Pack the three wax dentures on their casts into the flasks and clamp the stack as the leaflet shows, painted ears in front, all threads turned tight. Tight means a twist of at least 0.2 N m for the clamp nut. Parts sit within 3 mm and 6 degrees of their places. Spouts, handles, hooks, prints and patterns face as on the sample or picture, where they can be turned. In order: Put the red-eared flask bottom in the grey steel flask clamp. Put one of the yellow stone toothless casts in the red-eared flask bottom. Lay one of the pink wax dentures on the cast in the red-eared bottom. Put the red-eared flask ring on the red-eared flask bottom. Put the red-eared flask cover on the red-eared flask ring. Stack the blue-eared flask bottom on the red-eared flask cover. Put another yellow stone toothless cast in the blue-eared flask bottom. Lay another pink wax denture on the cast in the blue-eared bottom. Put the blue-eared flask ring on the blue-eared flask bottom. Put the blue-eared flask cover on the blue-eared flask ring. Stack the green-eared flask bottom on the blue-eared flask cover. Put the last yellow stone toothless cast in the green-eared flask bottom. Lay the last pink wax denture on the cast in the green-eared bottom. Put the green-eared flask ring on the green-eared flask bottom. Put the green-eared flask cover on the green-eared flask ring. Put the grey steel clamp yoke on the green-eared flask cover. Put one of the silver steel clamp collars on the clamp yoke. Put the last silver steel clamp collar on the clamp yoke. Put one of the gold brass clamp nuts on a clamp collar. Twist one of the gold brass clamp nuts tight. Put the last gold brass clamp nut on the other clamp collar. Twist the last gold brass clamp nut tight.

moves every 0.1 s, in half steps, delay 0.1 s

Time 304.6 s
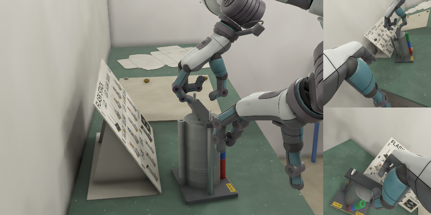C521 R522594511501600499402501481023t524528633i525588635m508554592e543521631 L541590420497597523568519429119t522514652i530370654m506370654e669547378

R499478609e541502611
R499494615500498500500e547510614
R499504613e551518614
R499508611502496500500e557522613
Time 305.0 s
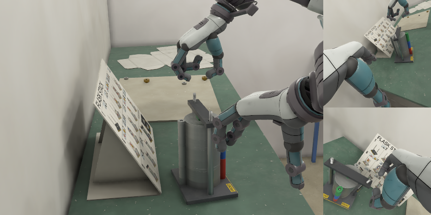C521 R522588532500600499402500480023t524528633i525588635m508554592e552520654 L541590420497597523568519429119t522514652i530370654m506370654e669547378

R499512611502494500500e563530610
R499514613e569536608
R499518613500496500500e576536603
R499520611500494500500e584534598
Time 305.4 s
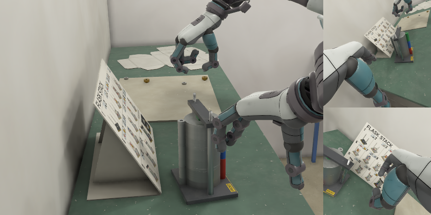C521 R522590556500600499403500477023t524528633i525588635m508554592e565526677 L541590420497597523568519429119t522514652i530370654m506370654e669547378

R501522610502494500500
R499520611500496500500
R499520611500496500500
R499522611500496500500e602544574
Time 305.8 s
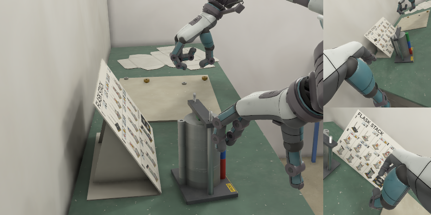C521 R522595580499600499404499473023t524528633i525588635m508554592e584535698 L541590420497597523568519429119t522514652i530370654m506370654e669547378

R499522611500494500500e603538562
R499522611502494500500e604538558
R499522611502496500500e601542550
R499522609500496502500e600542540
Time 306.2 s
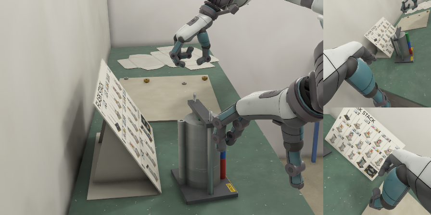C521 R522599603499600499405499469023t524528633i525588635m508554592e606544712 L541590420497597523568519429119t522514652i530370654m506370654e669547378

R499522609500496502500e598538535
R499522611500494500500
R499520611500494500500
R499522611500496500500
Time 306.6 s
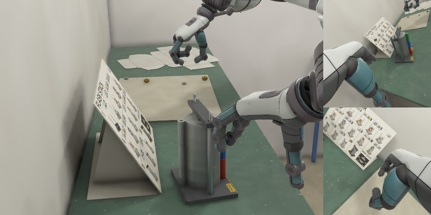C521 R522604627498600499406498465023t524528633i525588635m508554592e627553719 L541590420497597523568519429119t522514652i530370654m506370654e669547378

R499522611500496500500
R499522611502496500500
R499522611502496502500
R499522611500494502500e554520501
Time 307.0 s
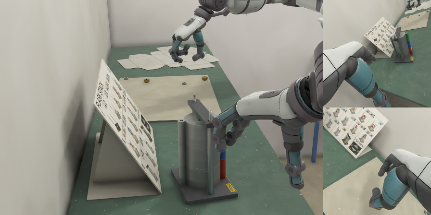C521 R521609651498600499408498462023t524528633i525588635m508554592e643559722 L541590420497597523568519429119t522514652i530370654m506370654e669547378

R499522611500494502500e546520499
R499520611500496500500e534518499
R499520611502496500500
R499524611502496500500
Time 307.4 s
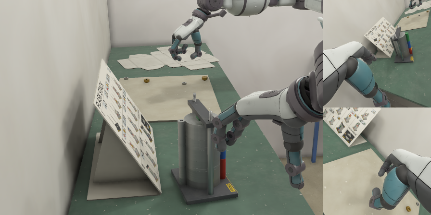C521 R521613674497600498409497458023t524528633i525588635m508554592e653562723 L541590420497597523568519429119t522514652i530370654m506370654e669547378

R499524609502496500500
R499522611500496502500
R499526611e508506499
R500532606502498500500e498510498
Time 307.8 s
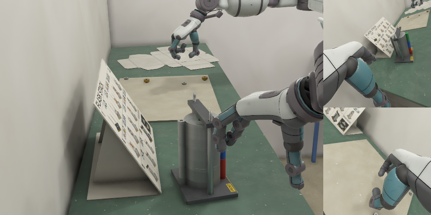C521 R521618698497600499411496455023t524528633i525588635m508554592e657563722 L541590420497597523568519429119t522514652i530370654m506370654e669547378

R499540593e492502501
R497546575e488494501
R500548544e490500499
R500532516
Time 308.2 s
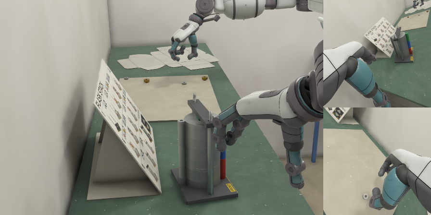C521 R521627718497600499411497454023t524528633i525588635m508554592e656564722 L541590420497597522568519429119t522514652i530370654m506370654e669547378

R498516502
hold
hold
hold
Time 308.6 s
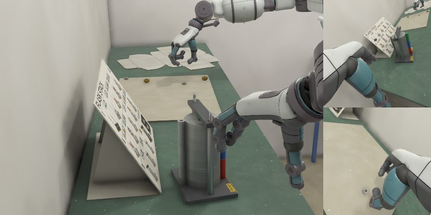C521 R521631720497600499411497454023t524528633i525588635m508554592e655564722 L541590420497597523568519429119t522514652i530370654m506370654e669547378

R500512498t500501500i500498500
R500526498t500505500i501495500
R500550498
R500570498t500501499i500499499
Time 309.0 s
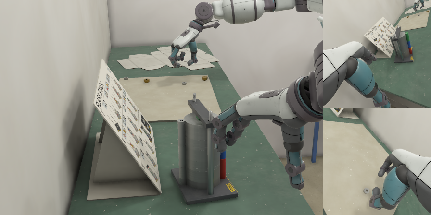C521 R521634720497600499411497454020t524530634i525586635m508554592e655564722 L541590420497597522568519429119t522514652i530370654m506370654e669547378

R500580500t501505498i501494498m500500498
R500574500t500499500i500499500m500500501
R500554500t499500500i500498500m500500501
R500532500t499499501i499502501
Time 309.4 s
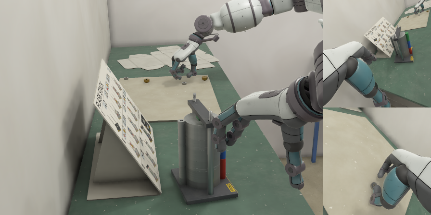C521 R521649719497600499411497454013t525534632i526581634m508554592e651563722 L541590420497597522568519429119t522514652i530370654m506370654e669547378

R500514500
hold
hold
Rt500502500i500498500
Rt500505500i500495500
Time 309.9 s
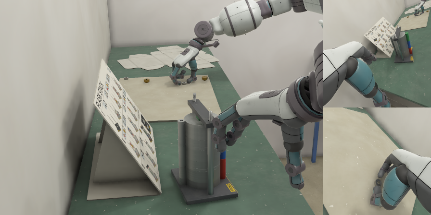C521 R521654720497600500411497454015t524533633i526583635m508554593e649563722 L541590420497597522568519429119t522514652i530370654m506370654e669547378

hold
Ri500495500
Ri500495500
Rt500501500i501495500
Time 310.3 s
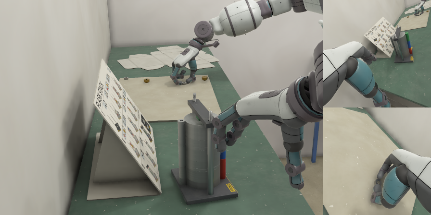C521 R521653720497600500411497454008t524538633i526578635m508554593e649563722 L541590420497597522568519429119t522514652i530370654m506370654e669547378

Rt500497500i500499500
Rt501501498i501498498m500500499
Rt501506497i501495497m500499496
Rt501508496i501493496
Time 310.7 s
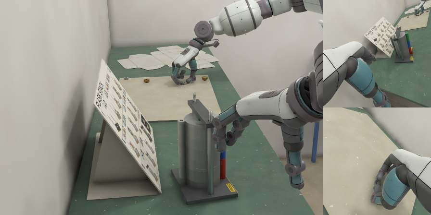C521 R521653720497600500411497454007t524537633i527575635m508554593e649563722 L541590420497597523568519429119t522514652i530370654m506370654e669547378

Rt501506498i501494497m500500496
Rt500507498i501493498m500500496
R500498500t500503499i501496499m500500496
R500494500m500500496
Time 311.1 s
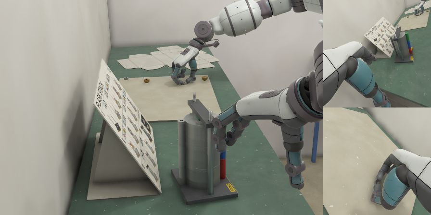C521 R521653720497600500411497454005t524538632i527574635m509554587e650563722 L541590420497597523568519429119t522514652i530370654m506370654e669547378

R500486500t500504499m500500496
R500470500t500505499i500495498m500500496
R500456500
R500458500m500501497
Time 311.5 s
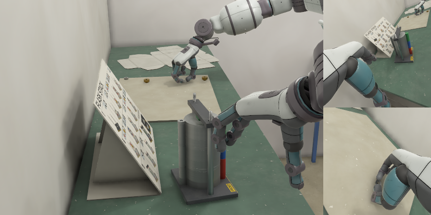C521 R521650720497600500411497454005t524538633i527573635m509554582e651563722 L541590420497597522568519429119t522514652i530370654m506370654e669547378

R500470500
R498484500
hold
R500500500
